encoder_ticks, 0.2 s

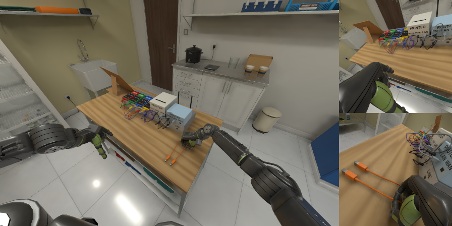R joints 57 8 -67 51 85 -56 -37, 539 42 1, -17 8 -98, 38 93 1, 0, tips 18 37 105, 20 48 107, 7 45 63, -10 43 56, -22 42 51. L joints 78 111 -87 143 56 -53 74, 326 376 196, 10 -23 -97, -90 -43 1, 71, tips 15 12 123, 15 -106 124, 6 -43 74, -10 -41 66, -21 -39 59. Torso joints 469. Base. Head 16 39. Camera 105 26 629, 75 21 -63, 27 -96 0
2698,2142,1284,2633,3017,1415,1626,0,18,37,105,20,48,107,7,45,63,-10,43,56,-22,42,51,2931,3312,1062,3671,2687,1443,2895,71,15,12,123,15,-106,124,6,-43,74,-10,-41,66,-21,-39,59,469,0,0,2048,2226,2492

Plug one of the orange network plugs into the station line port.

2704,2147,1285,2647,3014,1409,1639,0,18,41,104,21,43,103,7,44,63,-10,43,56,-22,42,51,2931,3312,1061,3672,2687,1443,2895,71,15,12,123,15,-105,124,6,-43,74,-10,-40,65,-21,-39,59,469,0,0,2048,2226,2492
